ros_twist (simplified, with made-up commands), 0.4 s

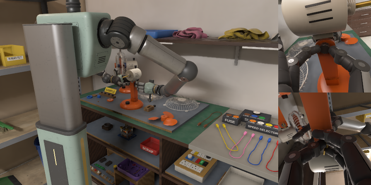R 532 -78 947, 24 97 0, -96 24 12, 0, tips 0 -5 141, 23 -12 137, 0 9 147, -23 6 147. L 550 -9 957, -19 -98 2, -95 18 -26, 14, tips 0 17 144, 23 -87 142, 0 -15 146, -23 -87 142. Base. Camera -755 -717 1369, 85 42 -31, 43 -90 -2

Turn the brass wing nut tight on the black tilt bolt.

right_twist: {linear: {x: -0.017, y: 0.004, z: 0.015}, angular: {x: 0.49, y: 2.06, z: 0.00}}
right_gripper: {position: 0.000}
right_thumb: {thumb_x: 0.000, thumb_y: 0.000, thumb_z: 0.000}
right_index: {index_x: 0.000, index_y: 0.000, index_z: 0.000}
right_middle: {middle_x: 0.000, middle_y: 0.000, middle_z: 0.000}
right_ring: {ring_x: 0.000, ring_y: 0.000, ring_z: 0.000}
left_twist: {linear: {x: 0.000, y: 0.000, z: 0.000}, angular: {x: 0.00, y: 0.00, z: 0.00}}
left_gripper: {position: 0.000}
left_thumb: {thumb_x: 0.000, thumb_y: 0.000, thumb_z: 0.000}
left_index: {index_x: 0.000, index_y: 0.000, index_z: 0.000}
left_middle: {middle_x: 0.000, middle_y: 0.000, middle_z: 0.000}
left_ring: {ring_x: 0.000, ring_y: 0.000, ring_z: 0.000}
cmd_vel: {linear: {x: 0.000, y: 0.000}, angular: {z: 0.000}}
